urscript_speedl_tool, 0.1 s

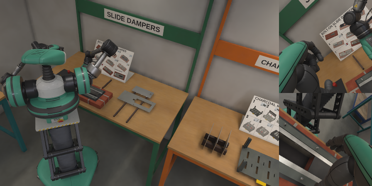R -368 1250 1572, -2 99 11, -48 8 -87, 96, tips 15 -12 123, 21 106 124, 4 106 126, -13 106 122, -28 104 102. L -551 1027 1565, 19 94 28, -52 34 -78, 28, tips 16 -17 107, 16 -77 108, 6 -43 74, -10 -40 66, -22 -39 59. Base. Camera 1397, 5 66 75, 100 -8 0

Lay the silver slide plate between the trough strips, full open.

speedl(in_tool([0.030, -0.013, 0.012, 0.01, 0.03, 0.26]), a=5) # right
rq_move(0) # right
set_thumb([-0.006, 0.012, 0.000]) # right
set_index([0.000, 0.000, 0.000]) # right
set_middle([0.000, 0.000, 0.000]) # right
set_ring([0.000, -0.012, 0.000]) # right
set_little([0.000, 0.000, 0.000]) # right
speedl(in_tool([0.000, 0.000, 0.000, 0.00, 0.00, 0.00]), a=5) # left
rq_move(178) # left
set_thumb([0.000, 0.000, 0.000]) # left
set_index([0.000, 0.000, 0.000]) # left
set_middle([0.000, 0.000, 0.000]) # left
set_ring([0.000, 0.000, 0.000]) # left
set_little([0.000, 0.000, 0.000]) # left
set_base([0.000, 0.000, 0.00])
